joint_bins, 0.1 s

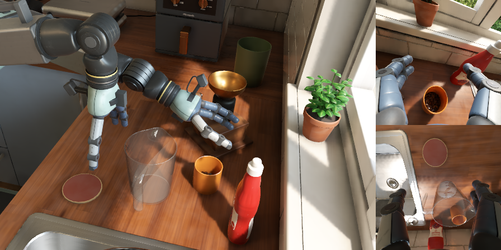R joints 0 104 231 0 -104 -90, 683 -170 171, 0 0 -100, 0 100 0, 126, tips 0 -75 146, 12 74 147, -12 74 147. L joints -17 90 271 -25 -26 132, 934 -59 168, 92 -9 -39, 0 -97 22, 100, tips 0 59 145, 12 -58 147, -12 -58 147. Torso joints 661. Camera 945 -722 693, -13 78 -62, 97 22 7

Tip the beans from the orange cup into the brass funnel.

128 128 128 128 128 128 255 128 128 128 128 128 128 128 128 128 128 128 129 128 128 128 203 128 128 128 128 128 128 128 128 128 128
